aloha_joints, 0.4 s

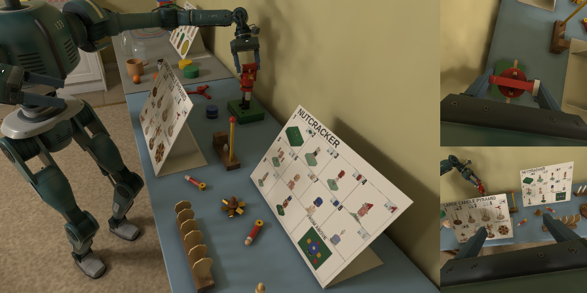R joints 31 34 8 142 -100 92 2, 378 -152 1155, 55 73 -41, 81 -58 6, 110. L joints 77 68 -69 50 -74 78 -61, 536 566 986, 39 -31 -87, -63 -78 -1, 79. Torso joints 398. Base. Camera 1014 -487 1474, -40 68 -62, 86 51 0
[1.348, 1.191, -1.205, 0.864, -1.292, 1.368, -1.064, 0.72, 0.548, 0.590, 0.146, 2.481, -1.741, 1.600, 0.036, 1.00, 0.398, 0.000, 0.000, 0.000]

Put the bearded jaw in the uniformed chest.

[1.325, 1.190, -1.204, 0.860, -1.281, 1.349, -1.077, 0.60, 0.548, 0.590, 0.146, 2.481, -1.741, 1.601, 0.036, 1.00, 0.398, 0.000, 0.000, 0.000]
